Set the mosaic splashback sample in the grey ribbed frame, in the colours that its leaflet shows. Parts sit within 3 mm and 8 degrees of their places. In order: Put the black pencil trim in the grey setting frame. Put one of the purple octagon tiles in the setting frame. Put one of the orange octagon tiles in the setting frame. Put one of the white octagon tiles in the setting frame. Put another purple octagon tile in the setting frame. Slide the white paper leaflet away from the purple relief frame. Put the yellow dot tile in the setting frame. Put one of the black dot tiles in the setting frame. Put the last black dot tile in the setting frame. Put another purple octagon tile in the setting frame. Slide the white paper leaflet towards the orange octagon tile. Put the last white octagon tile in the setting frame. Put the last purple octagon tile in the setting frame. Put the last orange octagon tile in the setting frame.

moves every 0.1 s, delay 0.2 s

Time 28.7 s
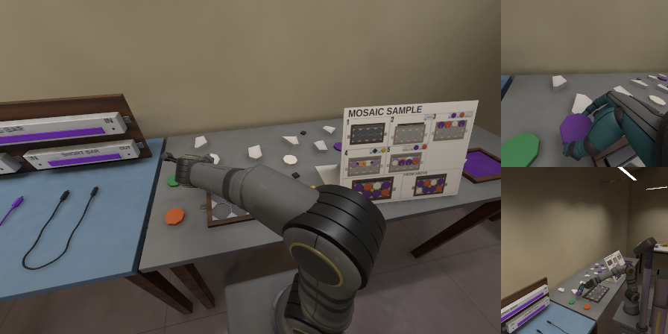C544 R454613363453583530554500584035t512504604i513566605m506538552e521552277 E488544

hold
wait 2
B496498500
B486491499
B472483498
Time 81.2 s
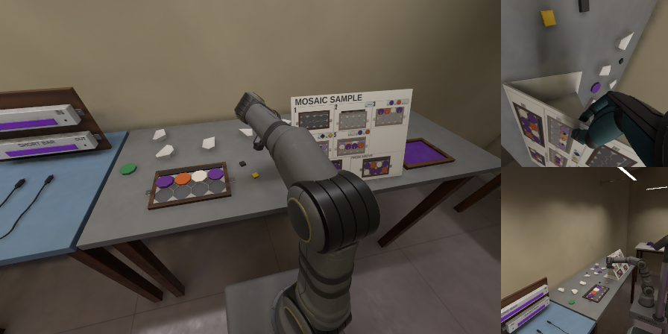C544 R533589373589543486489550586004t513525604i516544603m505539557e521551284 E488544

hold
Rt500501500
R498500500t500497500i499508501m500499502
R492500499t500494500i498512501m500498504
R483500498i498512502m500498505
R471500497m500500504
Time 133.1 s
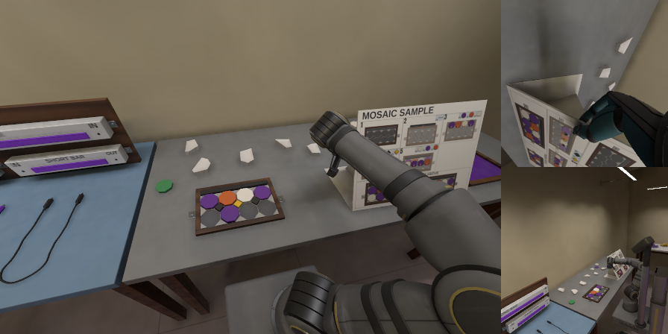C544 R576591346590543490485550586000t513532605i514544605m505537555e561558255 E488544

R474500498t501507497
R466500497t501506498
R462500496i500496498e493496507
R461500496
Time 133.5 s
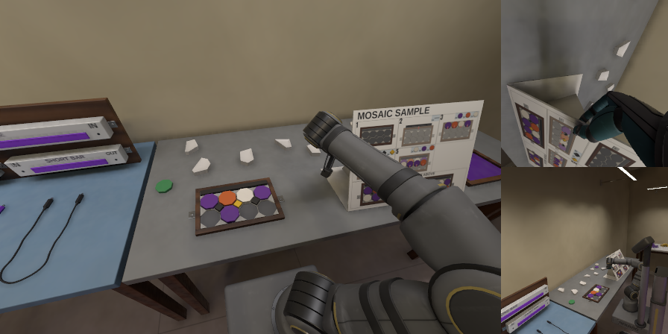C544 R570591346590543490485550586000t513532604i514544605m505537555e559557256 E488544

R462500496
R466500496499500500500
R473500497
R480500498
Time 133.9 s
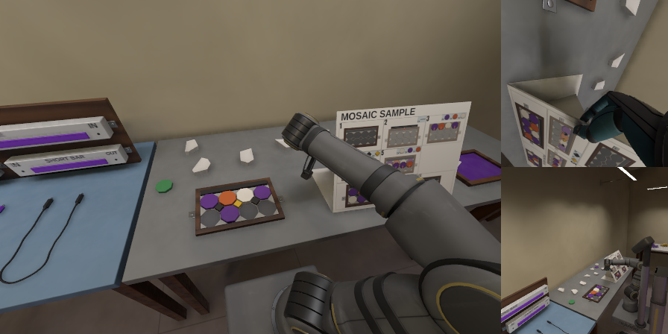C544 R558590344590543490485550585000t513532604i514544605m505537555e556556258 E488544

R488500499
R492500500t501504499i501497499
Rt500501500i500499500
Rt500499500i500501500
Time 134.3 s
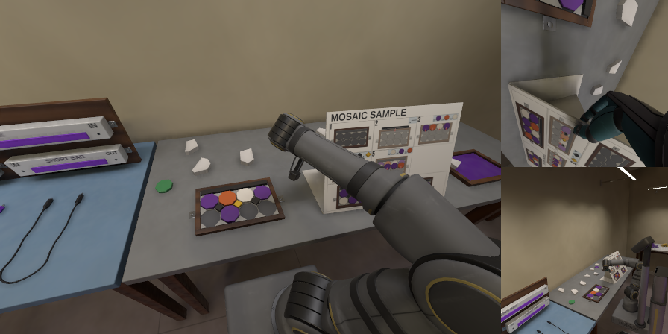C544 R553591343590543490485550585000t512532604i514544605m505537555e554555259 E488544

Rt500499500i500501500
Rt500498500i500502500
Rt500498500i499503500
Rt500494500i499506500m500500501
Ri499507500m500500502
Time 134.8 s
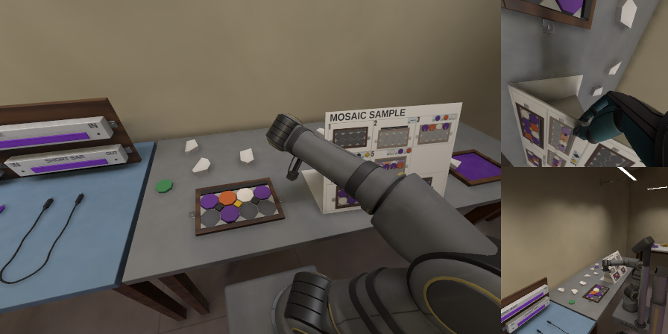C544 R553591343590543490485550585000t512530605i514546605m505537555e554555259 E488544

hold
Rm500498504
Ri500502501
Rm500499503
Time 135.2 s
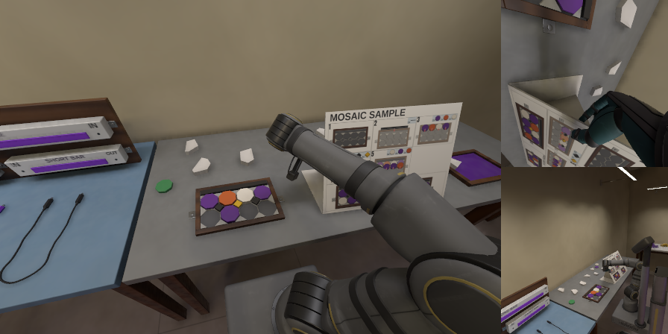C544 R553591343590543490485550585007t512525605i513553605m505537557e554555259 E488544

R499500501t501497500i500503500m500500502
R493500500t501494500i500505500
R485500499m500501501
R474500497m500501501
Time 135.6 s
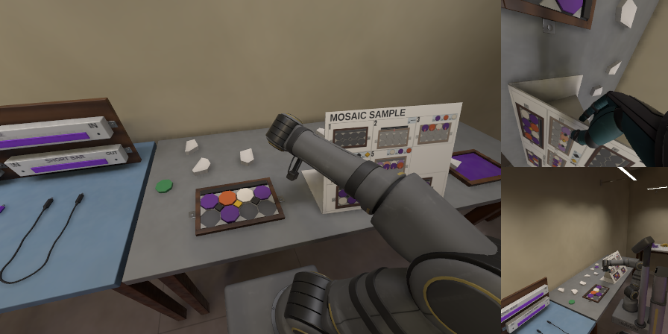C544 R552591343590543490485550585010t513523605i513556605m505535561e554554259 E488544

R465500496
R464500496m500501501
R467500497e488496510
R475500497
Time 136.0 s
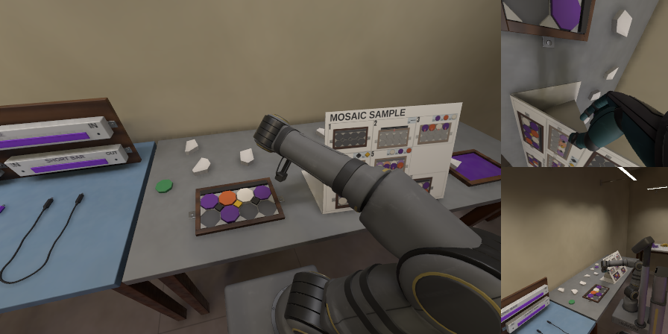C544 R543591342590543490485550585016t513519605i513559606m506536562e550553261 E488544

R482500498
R489500499
R493500500
hold
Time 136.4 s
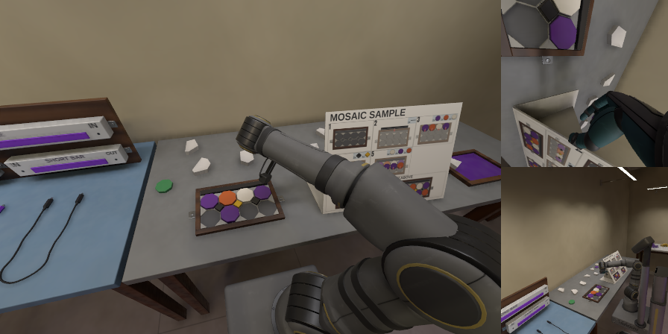C544 R538588345590543489486550585016t513519605i513559606m506537562e549550267 E488544

hold
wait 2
R498498496501502502500t500495500i500505500
R495497491501504505500t500490500i500511500
R490494482502508509500t500485500i500516500
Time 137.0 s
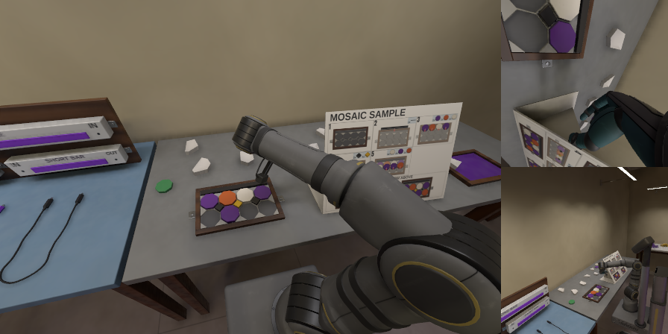C544 R537588345590543489486550585016t513519605i513559606m506537562e549550267 E488544

R486492474502511513500t500486500i500514500
R482491468503513516500t500490500
R480490465503514518500
R479490463504515519500
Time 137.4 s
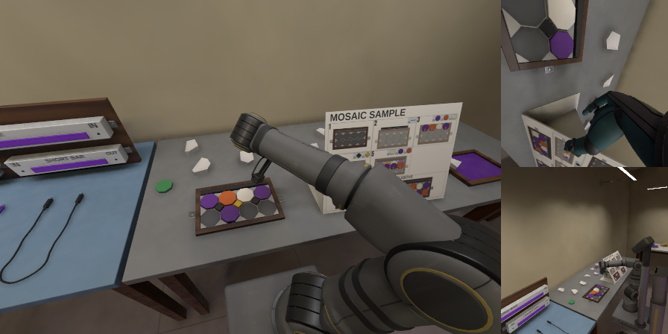C544 R534587338584552483488547587039t513504605i513575606m506537562e551551266 E488544

R479489462504515519500
R479489461505515520500
R479489462505514520500
R481490464504513519500e517508492
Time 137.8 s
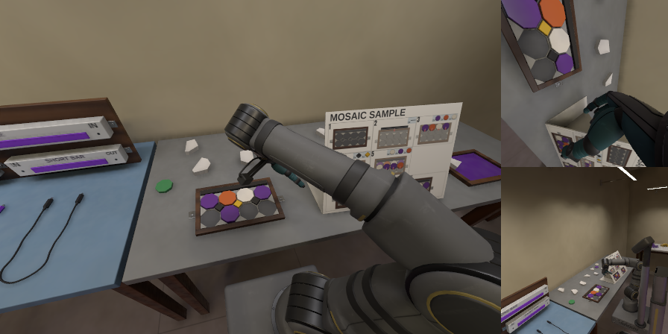C544 R527584327568568474493541591044t513501605i513577606m506537562e556552262 E488544

R483491467504512517500
R487493474503509513500
R490495481502507510500
R494497489
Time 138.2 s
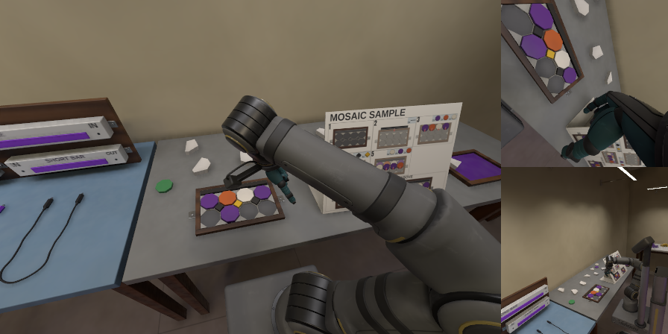C544 R520582315549582471498535594044t513501605i513577606m506537562e561555260 E488544

hold
hold
hold
hold
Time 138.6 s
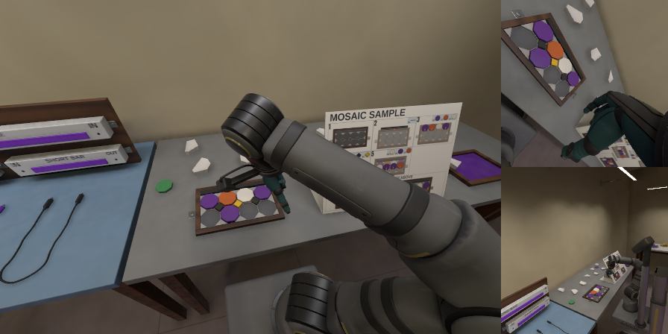C544 R516583307543585470499534594044t513501605i513577606m506537562e560558256 E488544

B500499500
B500495500
B500489500
B499482500
B499476500
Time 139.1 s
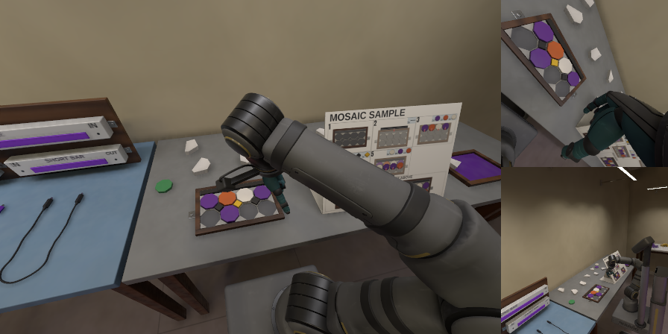C544 R519581311542585469500534594044t513501605i513577606m506537562e564555259 E488544

B499470500
B498465500
B498459500
B498454500
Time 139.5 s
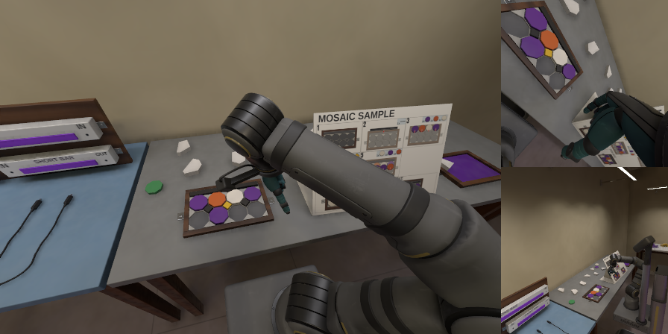C544 R518580315542585469501534594044t513501605i513577606m506537562e564555263 E488544

B498449500
B498445501
B498440501
B497437500
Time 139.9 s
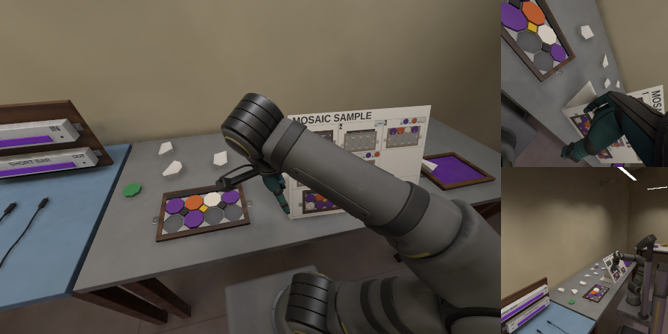C544 R522581312542585469502534594044t513501605i513577606m506537562e568555260 E488544

B497434500
B497431500
B497428500
B497426500
